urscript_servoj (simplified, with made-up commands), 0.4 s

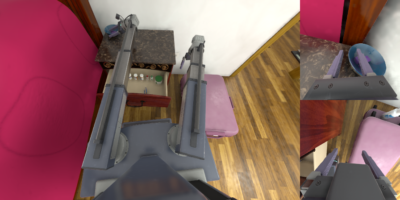R joints 20 89 117 0 -90 -20, 620 -378 202, 0 0 -100, 0 -100 0, 80. L joints -10 218 232 -65 -89 -69, 930 234 338, 18 89 -43, 95 -3 32, 43. Torso joints 321. Camera 22 -7 880, 43 -4 -90, -10 -99 0
right: servoj([0.3497, 0.089, 0.117, -0.0001, -1.5719, -0.3509])
right: rq_move(0)
left: servoj([-0.1729, 0.218, 0.232, -1.1281, -1.5494, -1.2128])
left: rq_move(118)
set_torso([0.321])

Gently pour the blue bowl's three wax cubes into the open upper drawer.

left: servoj([-0.1675, 0.219, 0.233, -1.0887, -1.5494, -1.2258])
left: rq_move(245)
